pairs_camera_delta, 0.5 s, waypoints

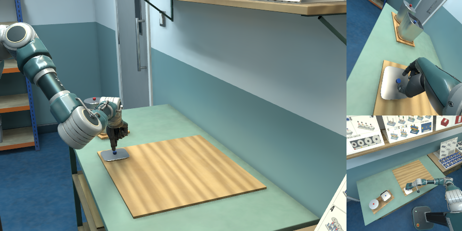R -235 120 1668, 3 95 31, 2 -31 95, 16, tips 15 25 124, 15 69 126, 6 43 75, -10 40 66, -21 39 59. Base. Camera 1510, -2 -95 -32

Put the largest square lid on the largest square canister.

position x=+0 y=+20 z=+7 grip=+1 thumb thumb_x=+0 thumb_y=+0 thumb_z=+0 index index_x=+0 index_y=+0 index_z=+0 middle middle_x=+0 middle_y=+0 middle_z=+0 ring ring_x=+0 ring_y=+0 ring_z=+0 little little_x=+0 little_y=+0 little_z=+0 | base forward=+0 left=+0 turn_left=+0.0
